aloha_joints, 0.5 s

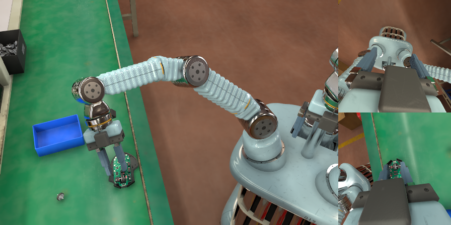R joints 44 27 30 51 3 92 -59, 550 -437 56, 29 52 -80, 66 -72 -22, 33. L joints -73 18 -26 63 -6 115 45, 313 -3 212, 0 0 -100, 0 -100 0, 94. Torso joints 241. Camera 913 -32 833, -58 -37 -73, -53 85 -1
[-1.269, 0.322, -0.447, 1.104, -0.108, 2.002, 0.791, 1.00, 0.761, 0.472, 0.531, 0.884, 0.060, 1.614, -1.025, 0.35, 0.241]

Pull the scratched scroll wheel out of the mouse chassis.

[-1.270, 0.322, -0.447, 1.105, -0.108, 2.003, 0.791, 1.00, 0.653, 0.617, 0.510, 0.633, 0.015, 1.778, -0.932, 0.35, 0.241]
